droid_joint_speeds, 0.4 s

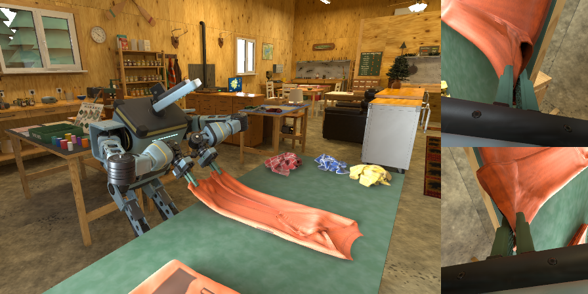R joints 119 28 -94 138 39 -103 15, 460 -80 872, 72 1 -69, 69 1 72, 6. L joints 129 28 -103 139 43 -97 22, 460 92 872, 72 1 -69, -69 0 -72, 6. Torso joints 316. Base. Camera 1221 -850 1374, -60 75 -29, 79 62 -2

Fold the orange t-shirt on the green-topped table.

[0.25, 0.02, 0.32, -0.06, 0.62, 0.00, -0.12, 0.94, 0.21, 0.07, 0.35, -0.05, 0.59, 0.02, -0.21, 0.95, -0.004, 0.000, 0.000, 0.000]
